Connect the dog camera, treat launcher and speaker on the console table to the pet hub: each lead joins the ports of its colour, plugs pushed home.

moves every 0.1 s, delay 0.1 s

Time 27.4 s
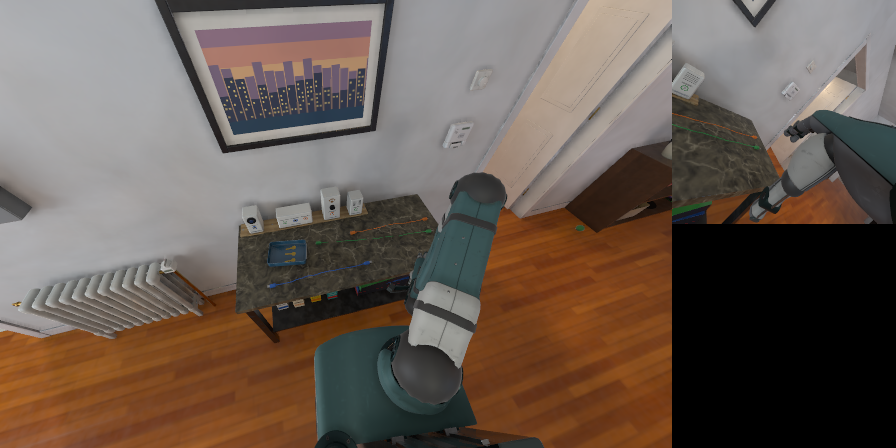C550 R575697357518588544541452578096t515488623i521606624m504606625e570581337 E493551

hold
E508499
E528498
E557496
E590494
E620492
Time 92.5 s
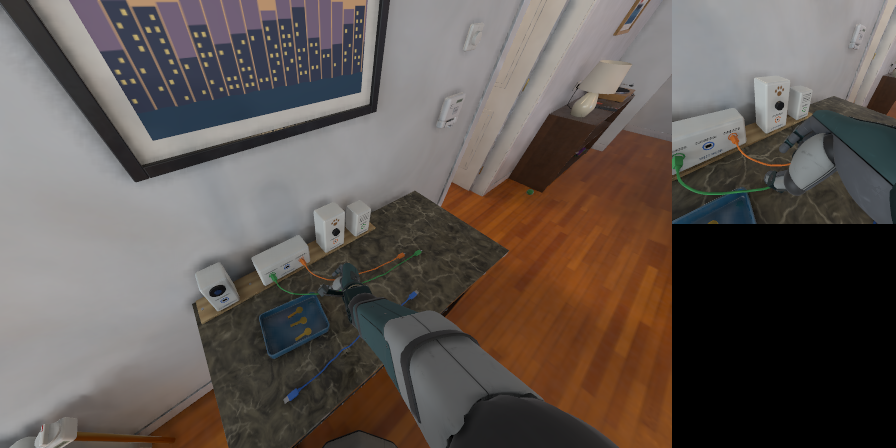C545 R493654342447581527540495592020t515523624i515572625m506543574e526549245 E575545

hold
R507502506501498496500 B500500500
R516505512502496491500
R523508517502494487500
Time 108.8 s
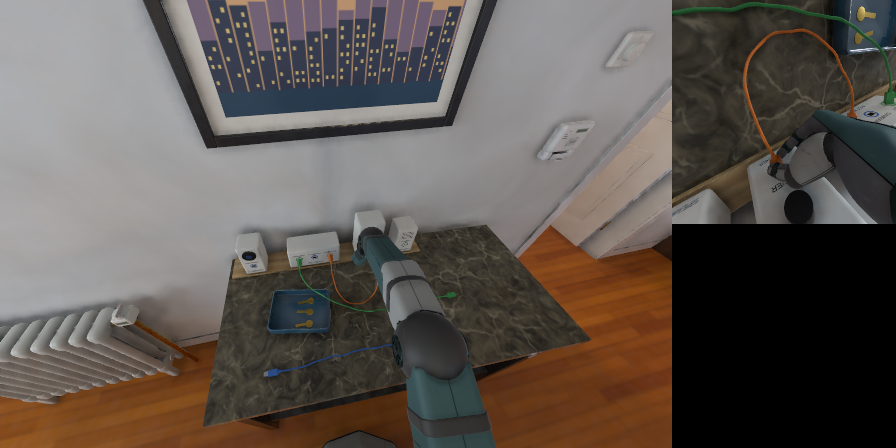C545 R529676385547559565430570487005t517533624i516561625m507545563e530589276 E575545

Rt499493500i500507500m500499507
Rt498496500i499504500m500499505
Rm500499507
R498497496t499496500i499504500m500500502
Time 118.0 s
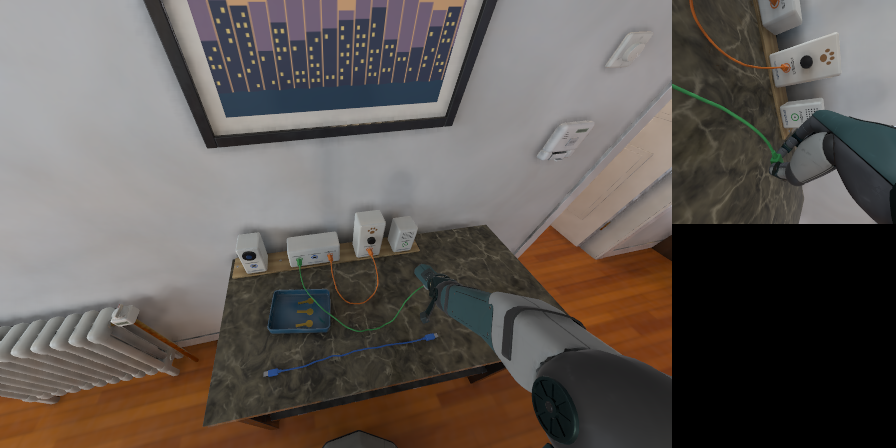C545 R575667348550584522460500592003t515535625i516560625m506545563e550556254 E575545

Rt501509497
B501500501
B508500507
B522500518
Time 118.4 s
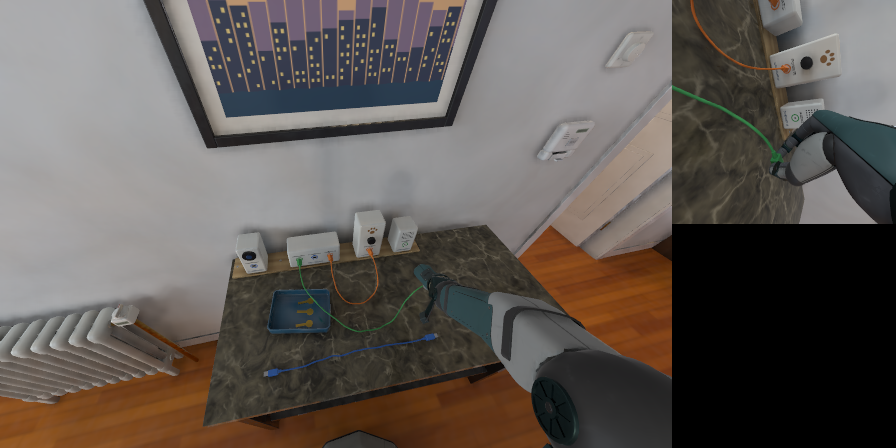C545 R575667348550584522460500592002t515536624i516561626m506545563e550556254 E575545

B538501532
R501501501 B550502542
R499500501500500500500 B557502548
B558503549
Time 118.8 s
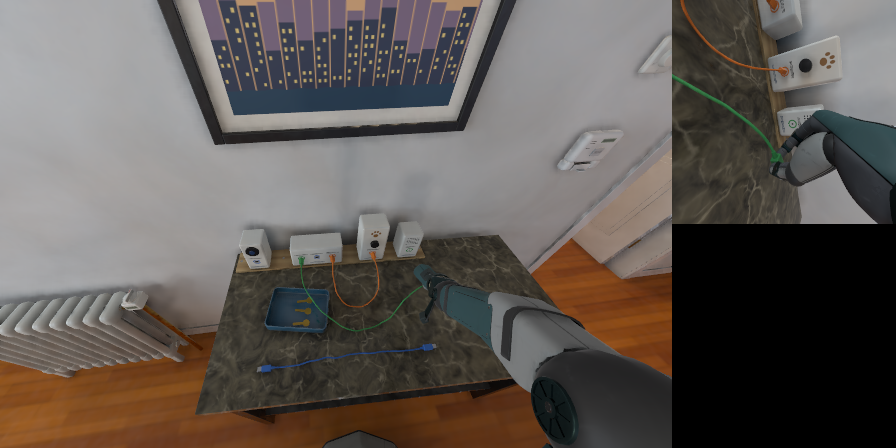C545 R574667348550584522460500592002t515536624i516561626m506545563e548556252 E575545

R500500500 B555503547
B547502539
B534501527
B519501515
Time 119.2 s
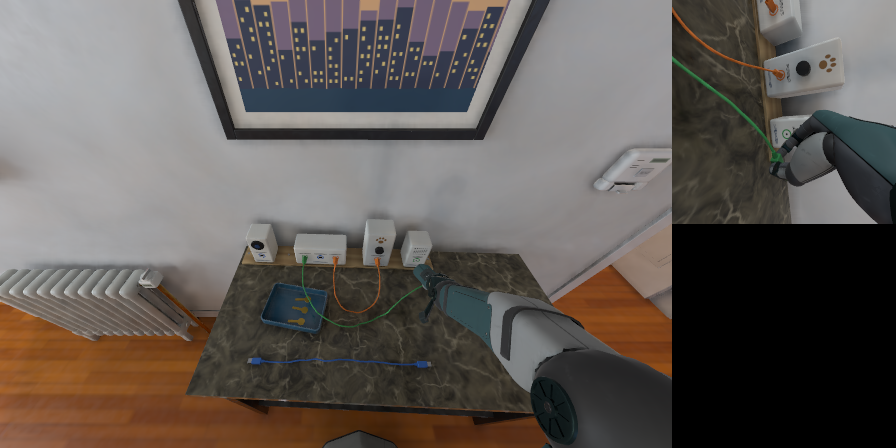C545 R574667348550584522460500592002t515536624i516561626m506545563e548556253 E575545

R500499499
R500499499
hold
hold
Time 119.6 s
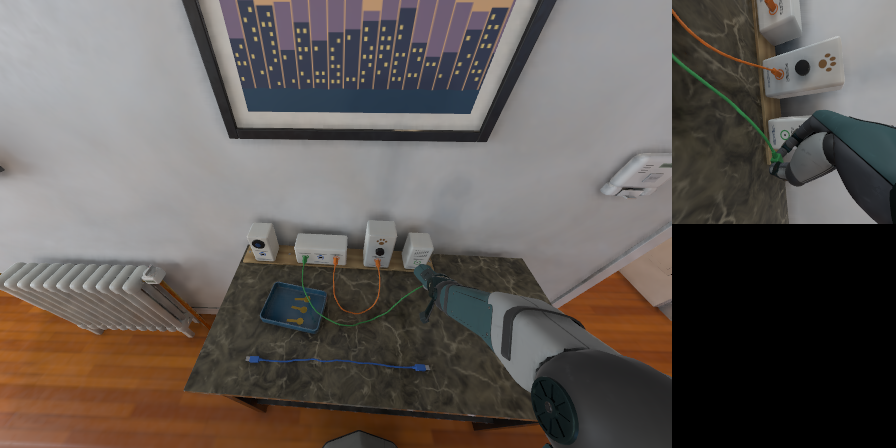C545 R575667348550584522460500592002t515536624i516561626m506545563e550556254 E575545

hold
R499501500498496497500t502512497i502487496
R497502501495492494500t502513496i502486495
R496503501494489492500t502514496i502486495
